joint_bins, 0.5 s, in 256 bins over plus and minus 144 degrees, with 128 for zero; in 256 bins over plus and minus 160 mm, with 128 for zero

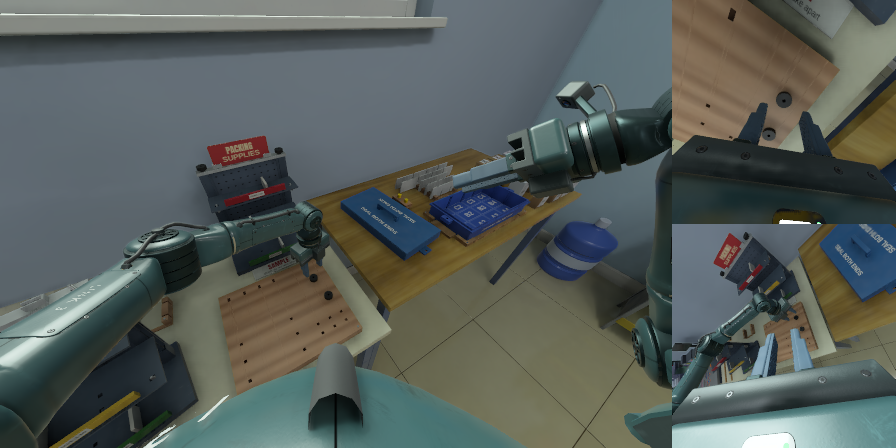R joints 41 45 0 125 86 -98 39, 426 -209 449, 46 61 -64, 35 -79 -50, 20. L joints 68 10 -90 53 75 -74 93, 548 72 68, -1 0 -100, 74 -68 -1, 46. Torso joints 496. Base. Head 0 42. Camera 113 0 643, 74 0 -67, 0 -100 0

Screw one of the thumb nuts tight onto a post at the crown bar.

128 128 128 128 128 128 128 47 127 127 127 126 129 131 127 106 128 128 128 128 128 128
